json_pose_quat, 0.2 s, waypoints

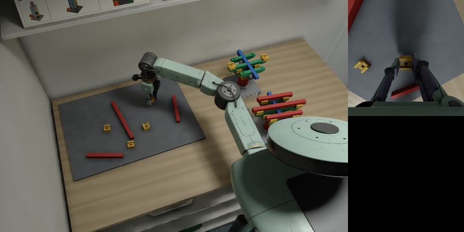R 837 243 63, 1 0 -100, 78 -63 0, 29. Base. Camera -94 456 1250, 55 -20 -81, -32 -95 1
{"arm": {"position": [0.837, 0.243, 0.063], "rotation": [0.000, 0.903, 0.431, 0.003], "gripper": 0.029}, "base": [0.000, 0.000, 0.000]}

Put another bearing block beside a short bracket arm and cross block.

{"arm": {"position": [0.832, 0.214, 0.103], "rotation": [-0.002, 0.917, 0.399, -0.001], "gripper": 0.001}}
